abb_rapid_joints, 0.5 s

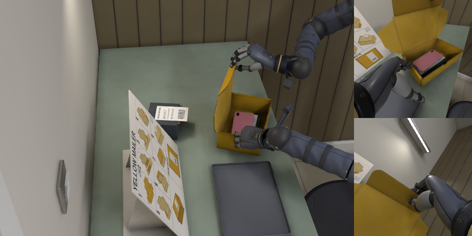R joints 51 6 -81 96 -42 -88 82, 592 65 1057, 84 -6 -54, 54 -3 84, 0, tips 15 37 123, 21 50 124, 2 49 124, -14 50 123, -28 56 109. L joints 10 51 -21 101 79 -52 2, 483 237 881, -16 -48 -87, -94 33 -1, 96, tips 15 8 124, 21 -103 125, 4 -102 126, -13 -102 122, -28 -101 104. Torso joints 755. Base. Camera 480 1451 2017, 17 -74 -65, -98 -21 -1
T_ROB_R: MoveAbsJ [50.7,6.1,-80.8,96.3,-42.4,-88.0,82.5], vmax, fine, tool0;
T_ROB_R: g_MoveTo 0.0;
T_ROB_R: Set_thumb [14.6,36.8,123.0];
T_ROB_R: Set_index [20.7,49.8,123.6];
T_ROB_R: Set_middle [1.8,49.4,124.3];
T_ROB_R: Set_ring [-13.6,50.1,122.6];
T_ROB_R: Set_little [-28.2,56.4,109.4];
T_ROB_L: MoveAbsJ [10.2,50.7,-20.7,100.9,79.4,-52.3,2.3], vmax, fine, tool0;
T_ROB_L: g_MoveTo 95.8;
T_ROB_L: Set_thumb [15.1,8.3,123.9];
T_ROB_L: Set_index [21.4,-103.4,124.7];
T_ROB_L: Set_middle [4.3,-101.6,125.6];
T_ROB_L: Set_ring [-12.6,-102.4,122.1];
T_ROB_L: Set_little [-27.8,-100.9,104.2];
Set_torso [754.6];
Set_base [0.0,0.0,0.0];

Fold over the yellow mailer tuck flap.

T_ROB_R: MoveAbsJ [45.8,2.6,-91.9,72.9,-70.4,-89.6,107.0], vmax, fine, tool0;
T_ROB_R: Set_thumb [19.8,71.3,105.2];
T_ROB_R: Set_index [19.5,35.1,115.9];
T_ROB_R: Set_middle [4.7,39.5,118.6];
T_ROB_R: Set_ring [-11.3,40.6,118.1];
T_ROB_R: Set_little [-26.6,51.9,108.0];
T_ROB_L: MoveAbsJ [11.0,50.4,-21.2,100.2,79.1,-53.0,2.6], vmax, fine, tool0;
T_ROB_L: g_MoveTo 93.5;
T_ROB_L: Set_thumb [15.2,8.1,123.8];
T_ROB_L: Set_index [19.3,-98.4,125.9];
T_ROB_L: Set_middle [4.6,-102.3,125.9];
T_ROB_L: Set_ring [-12.6,-102.6,122.0];
T_ROB_L: Set_little [-27.5,-100.7,104.4];
